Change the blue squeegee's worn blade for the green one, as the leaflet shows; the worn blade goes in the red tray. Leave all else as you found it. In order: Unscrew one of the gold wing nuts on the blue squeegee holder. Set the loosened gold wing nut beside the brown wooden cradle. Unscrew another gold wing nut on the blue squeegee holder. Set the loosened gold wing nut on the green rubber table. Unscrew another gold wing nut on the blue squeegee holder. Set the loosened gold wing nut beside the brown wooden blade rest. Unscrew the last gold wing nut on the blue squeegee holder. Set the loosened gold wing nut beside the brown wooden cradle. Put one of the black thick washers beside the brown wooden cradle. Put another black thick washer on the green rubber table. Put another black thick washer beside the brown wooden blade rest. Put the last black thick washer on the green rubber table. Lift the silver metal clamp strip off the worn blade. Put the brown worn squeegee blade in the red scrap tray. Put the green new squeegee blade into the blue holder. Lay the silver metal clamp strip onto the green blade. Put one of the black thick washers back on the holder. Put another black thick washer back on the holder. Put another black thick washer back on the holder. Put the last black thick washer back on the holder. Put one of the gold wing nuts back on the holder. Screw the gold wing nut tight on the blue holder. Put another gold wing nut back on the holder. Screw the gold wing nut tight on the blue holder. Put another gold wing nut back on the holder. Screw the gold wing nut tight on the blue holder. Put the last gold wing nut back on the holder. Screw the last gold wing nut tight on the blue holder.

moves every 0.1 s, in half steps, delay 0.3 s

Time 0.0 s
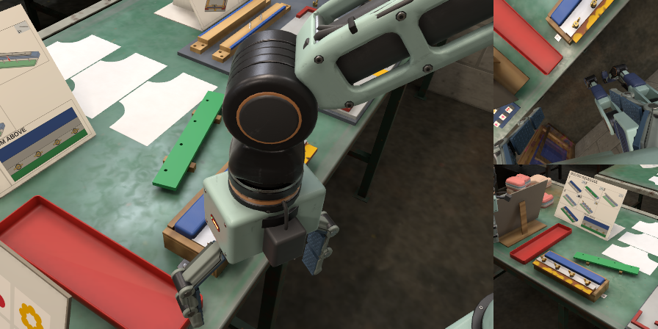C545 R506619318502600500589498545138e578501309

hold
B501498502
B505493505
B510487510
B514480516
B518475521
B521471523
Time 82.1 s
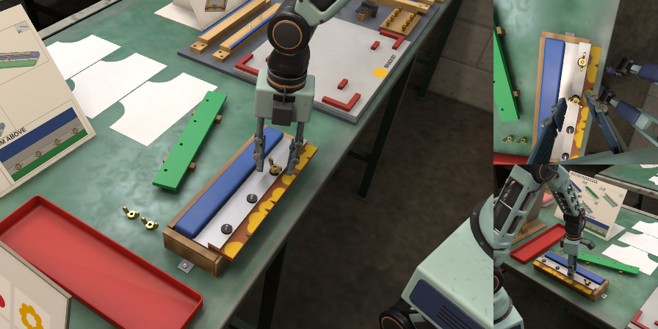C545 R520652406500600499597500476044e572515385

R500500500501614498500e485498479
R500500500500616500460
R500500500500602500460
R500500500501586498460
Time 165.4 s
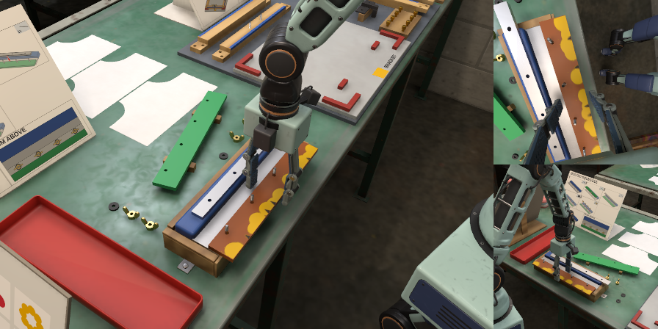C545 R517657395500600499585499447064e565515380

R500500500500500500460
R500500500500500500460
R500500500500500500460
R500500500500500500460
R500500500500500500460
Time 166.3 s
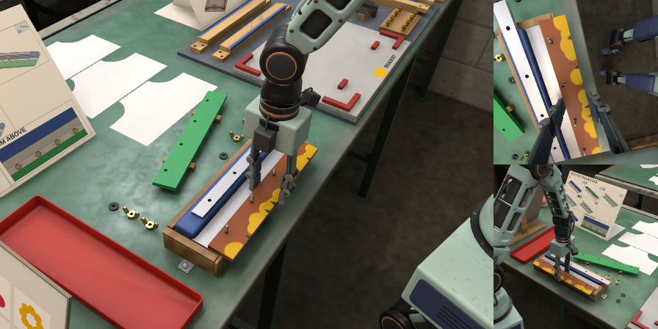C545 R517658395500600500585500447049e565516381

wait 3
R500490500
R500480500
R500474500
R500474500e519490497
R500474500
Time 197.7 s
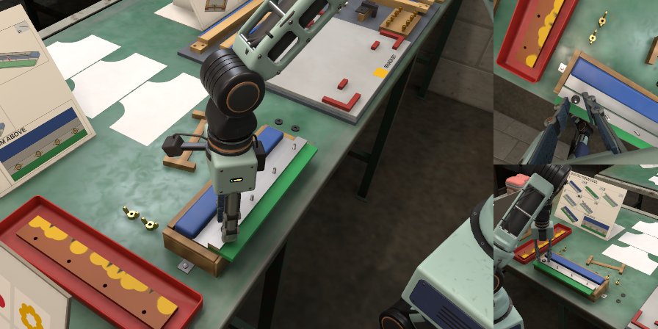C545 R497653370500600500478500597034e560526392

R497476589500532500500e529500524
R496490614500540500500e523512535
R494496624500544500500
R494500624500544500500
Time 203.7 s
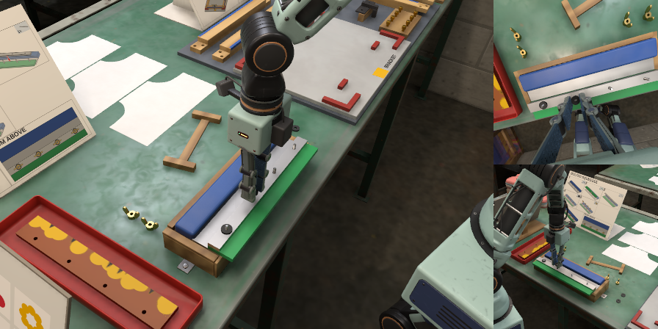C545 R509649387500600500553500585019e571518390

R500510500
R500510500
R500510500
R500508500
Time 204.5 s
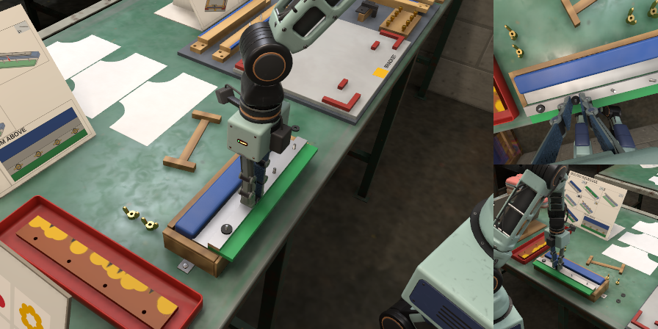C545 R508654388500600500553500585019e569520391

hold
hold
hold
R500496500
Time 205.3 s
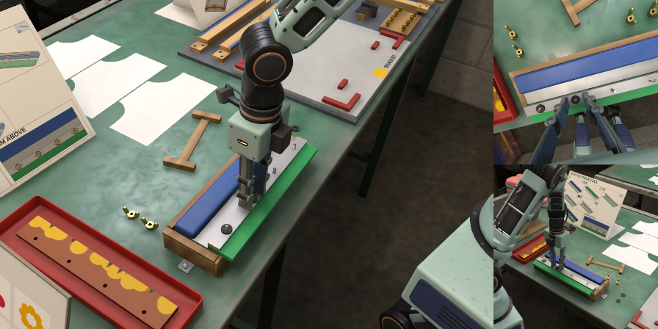C545 R508653388500600500553500585034e569519391

R516476573500496500500
R524488598498496499500
R526496609498496499500e534518545
R526500609500494500500e531524547
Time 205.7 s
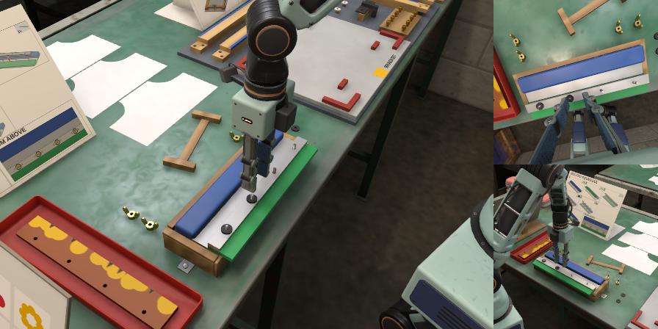C545 R510645394499600501552500585034e574516389

R526500609503494499500e528524543
R528500610503494499500
R526500609502494501500
R524500608502496501500
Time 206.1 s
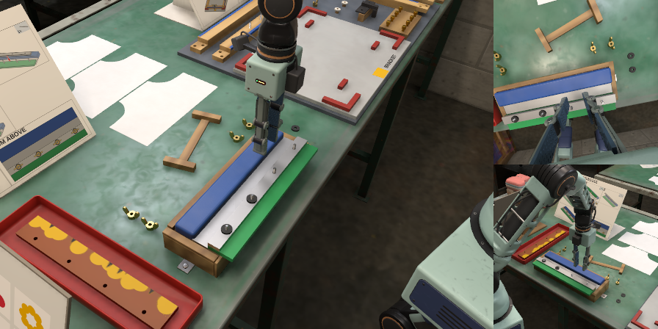C545 R516644418500600499549501587034e582520398

R526500609502496501500
R526506609500494500500
R527516607500494500500
R521540588
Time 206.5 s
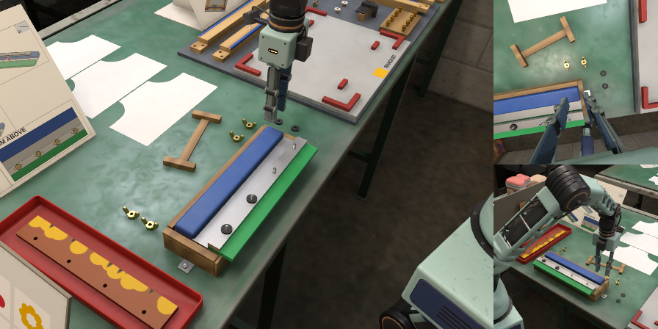C545 R521644442500600500545500589034e587526408

R511570554503498499500e495554539
R503580525e492548531
R502568507
R500546500
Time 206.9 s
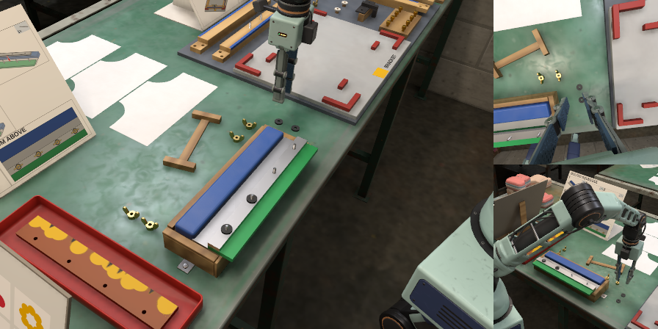C545 R527650462500600499542501591034e589536417

R498528499
R500516500502500501500
hold
hold
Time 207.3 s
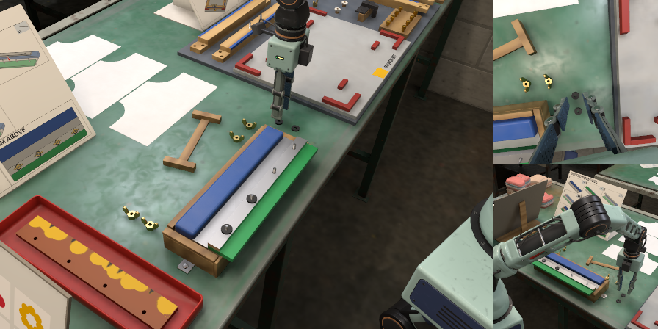C545 R527663464501600500542500591034e587545423

hold
hold
R499506497
R499512497
R501520498
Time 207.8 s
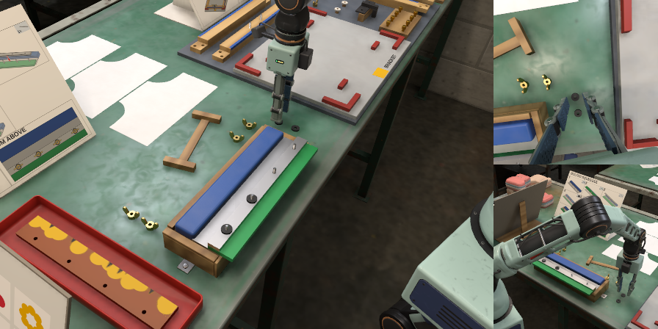C545 R527665464500600500542500591034e587546423

R501524498
R500520500
R500510500
hold
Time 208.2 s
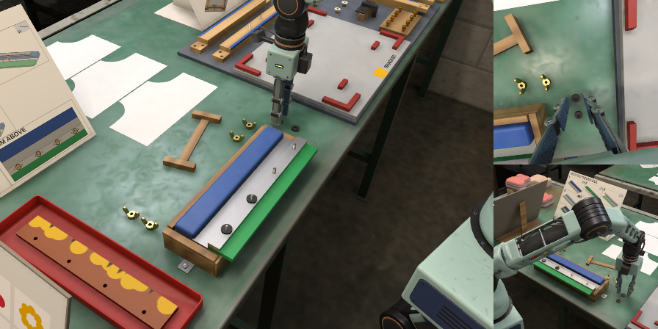C545 R527668464500600500542500591034e586547423

hold
hold
R502502501500500500490
R502502501500500500490
R500502500500500500468
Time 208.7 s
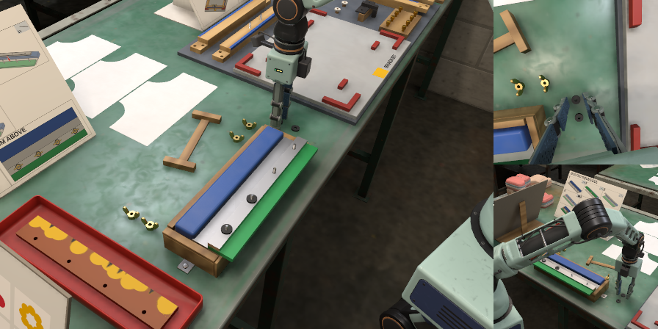C545 R527670464500600500542499591034e585548424

hold
hold
hold
hold
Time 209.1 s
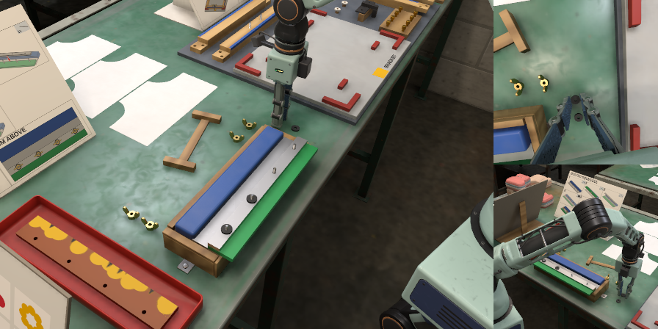C545 R527670464500600501542499591019e586548424

hold
R500496500
R500488500
R500468500
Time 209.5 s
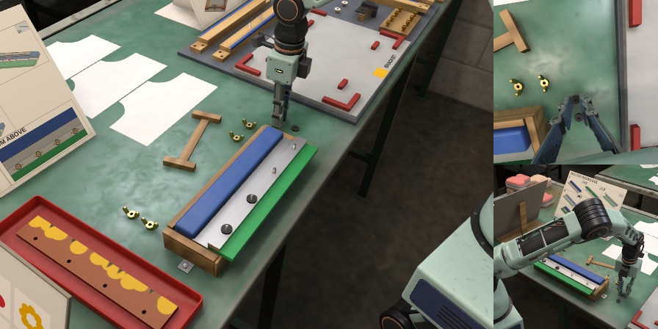C545 R527670464500600501541499591018e585548424

R500446500
R499418491
R498404478498498499500e523448468
R493424441498496499500
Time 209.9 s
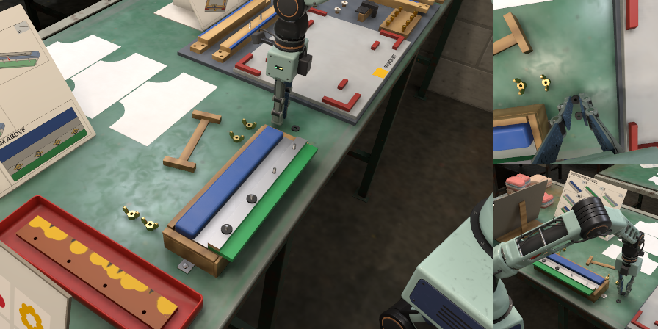C545 R527667464500600501542499591018e586546423

R489456408498494499500
R484482386498492499500
R485496380498492499500
R485500380498492499500
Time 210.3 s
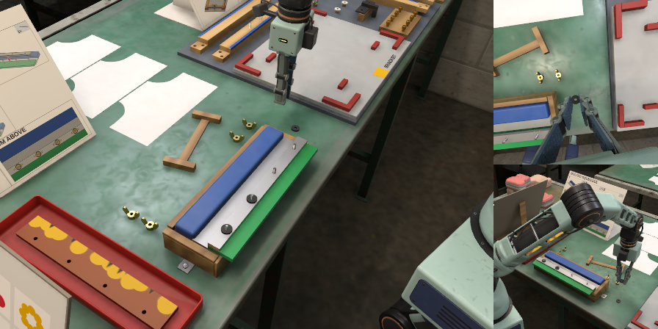C545 R526649458500600501540499592018e590534416

R485500380498492499500e487468461
R486502383498494499500
R487502390498494499500
R488506416498494499500
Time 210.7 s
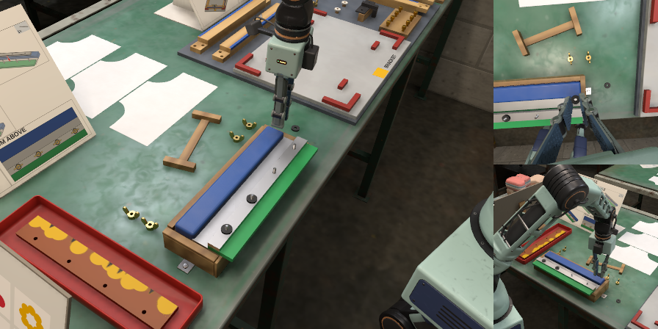C545 R523646432500600501535499594018e588523405

R493510441498496499500
R496512471
R498510493
hold
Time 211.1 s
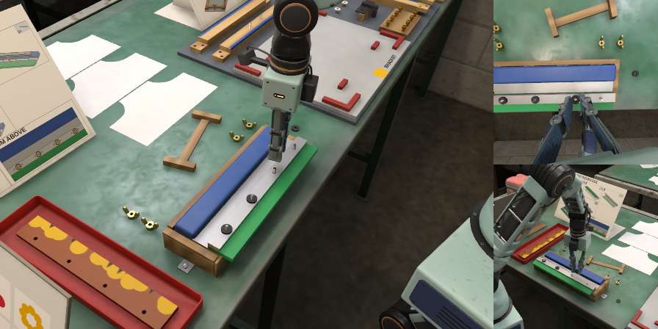C545 R520647409500600501530499595018e584518397

hold
R500500500
hold
R500502500
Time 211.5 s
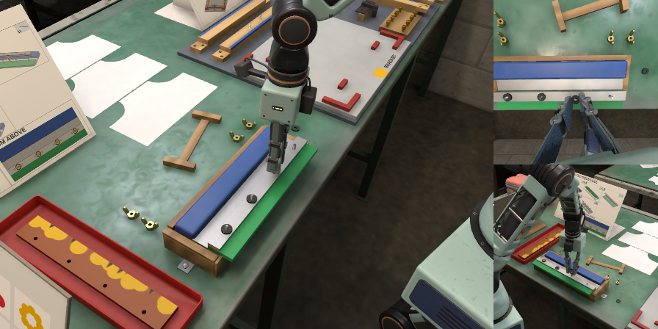C545 R520649405500600500530500596018e582518397

R500504500
R502504501
R502506501
R502508501
R500510500
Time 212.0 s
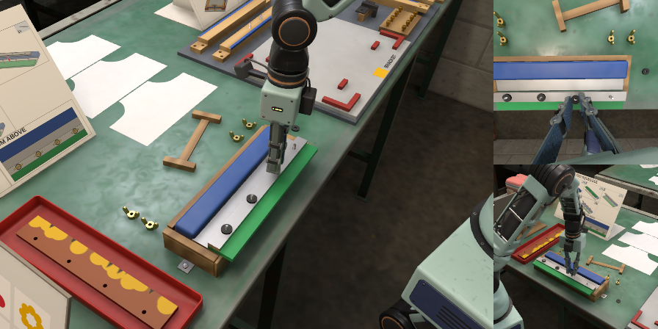C545 R520650405500600500530500596018e582518397

R500510500
R500510500
R500510500
R500510500
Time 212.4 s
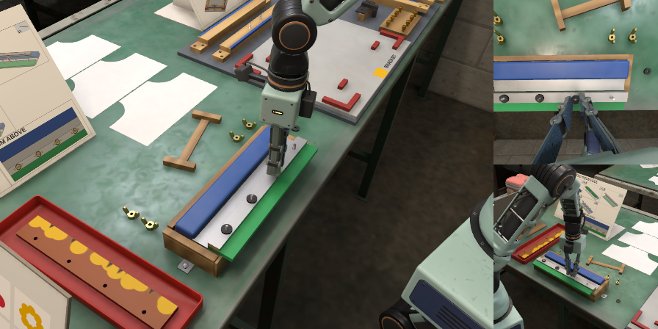C545 R520652405500600500530500596018e581519397

R500508500
hold
R500502500
hold
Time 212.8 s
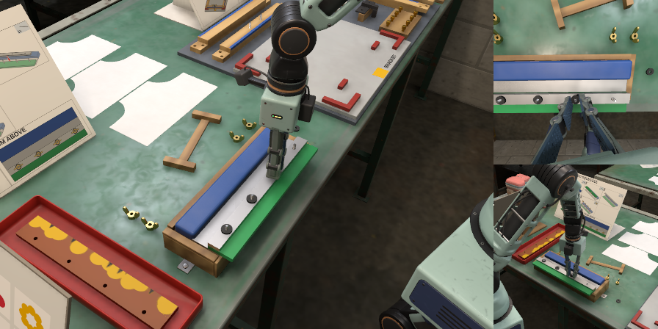C545 R520653405500600500530500596018e580520398

hold
R500502500500500500516
hold
hold
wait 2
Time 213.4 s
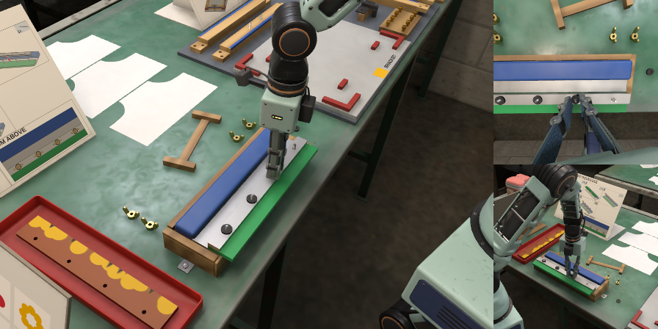C545 R520654405500600501530499596021e580520398

hold
R500498500
R500486500
R502472505
R506460517500502500500
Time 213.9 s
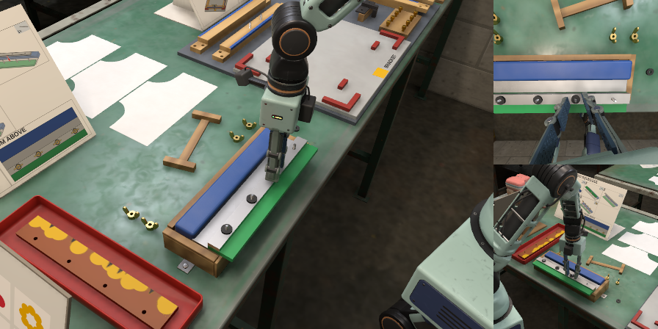C545 R520654405500600501529500596033e580520398

R514462542500510500500e534492501
R522474575500516500500
R530488598499520502500
R534496606498522499500
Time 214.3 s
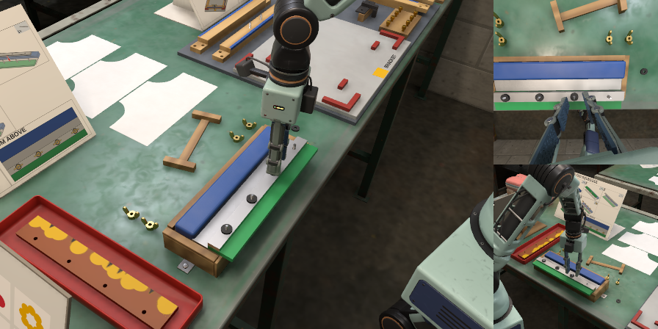C545 R520648407500600501530499595034e583518396

R533500607500524500500
R532502609500524500500
R535504608502522501500
R532514605502522501500e514536542
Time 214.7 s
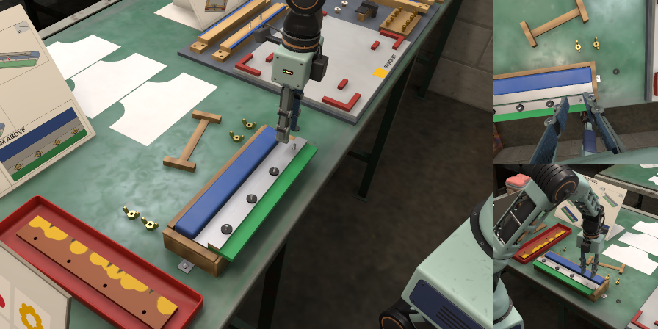C545 R526644426500600500544500590034e590520401

R528538588503520499500e507546548
R518572559503512499500e493552546
R508582529502506501500
R501566509502502501500
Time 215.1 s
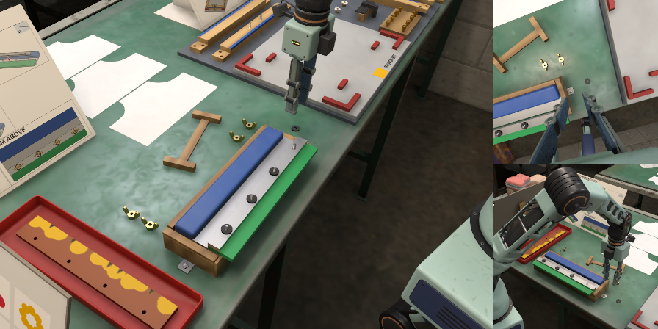C545 R534646450500600499559501581034e594526409

R500546500
R499530497
R499516497
hold
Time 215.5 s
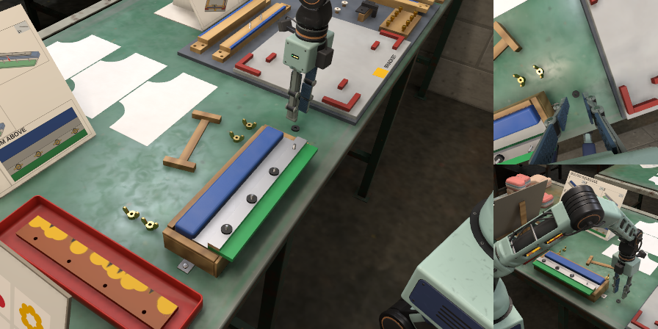C545 R536661459500600499564501577034e592537418

R500500500
hold
hold
R500506500
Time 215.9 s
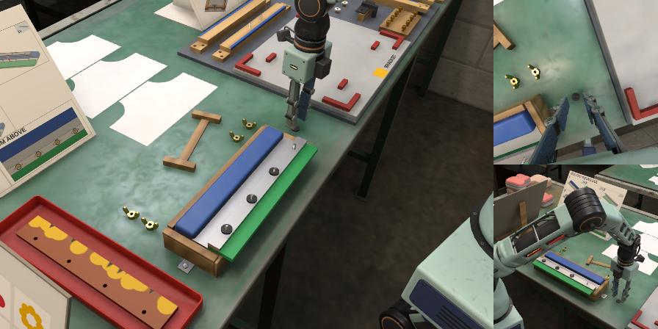C545 R536665458500600500564500577034e591538419

R501512498
R501520498
R501524498
R500518500
R499510502
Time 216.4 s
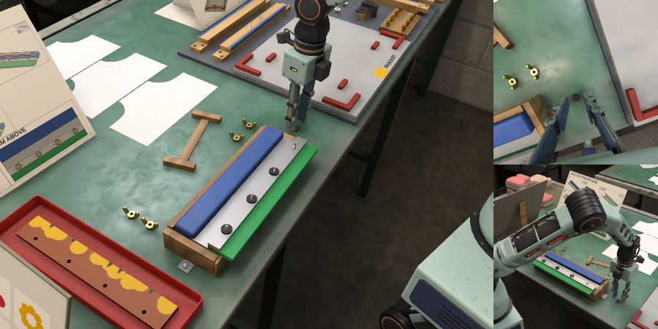C545 R536667458500600500564500577034e591539419

hold
hold
R500504500500500500490
R500504500500500500490
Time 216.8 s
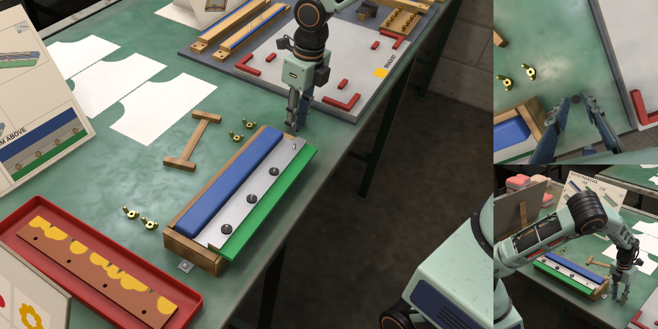C545 R537670458500600500564500577034e590541421

R500504500500500500490
R500504500500500500473
hold
hold
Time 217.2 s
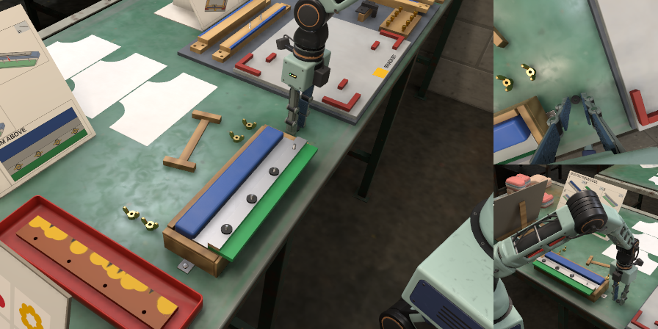C545 R537670458500600501564500577024e589541420

hold
hold
hold
hold
